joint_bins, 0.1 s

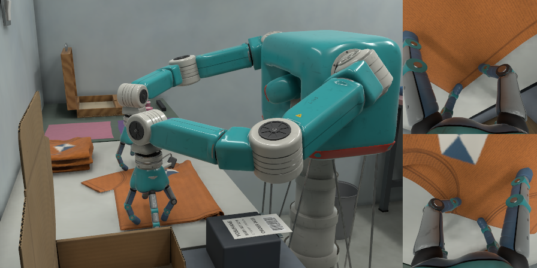R joints 76 26 -71 68 79 -84 52, 537 -92 17, 0 1 -100, 100 7 0, 46, tips 0 -29 123, 92 0 112, 0 30 123, -94 0 111. L joints 59 45 -53 85 -110 93 -130, 519 250 17, 0 1 -100, -100 -6 0, 45, tips 0 29 123, 96 0 108, 0 -30 123, -96 0 108. Torso joints 385. Base. Camera 573 1163 484, -18 -94 -28, -98 18 0

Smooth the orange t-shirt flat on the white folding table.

128 127 128 127 128 128 128 92 128 128 128 128 128 128 128 128 128 128 128 128 128 128 128 127 128 127 127 92 128 128 128 128 128 128 128 128 128 128 128 128 128 128 128 128
